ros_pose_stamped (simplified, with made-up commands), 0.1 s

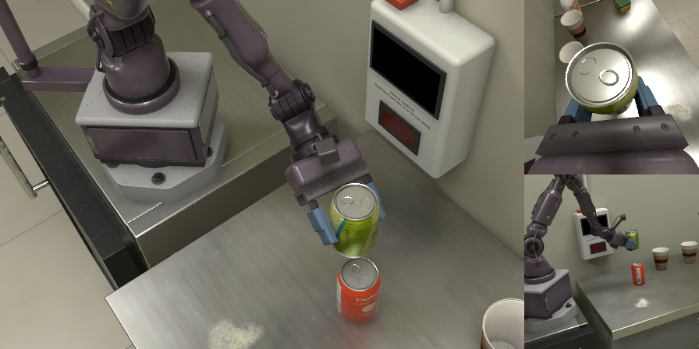R 275 359 216, 71 47 -52, 55 -83 0, 63. Camera 748 364 941, -60 -15 -79, -12 99 -9
pose: {position: {x: 0.2753, y: 0.3593, z: 0.2162}, orientation: {x: -0.835, y: -0.252, z: -0.468, w: 0.141}}
gripper: {position: 0.0631}

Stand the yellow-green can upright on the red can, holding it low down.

pose: {position: {x: 0.2850, y: 0.3664, z: 0.1798}, orientation: {x: -0.833, y: -0.254, z: -0.470, w: 0.143}}
gripper: {position: 0.0597}
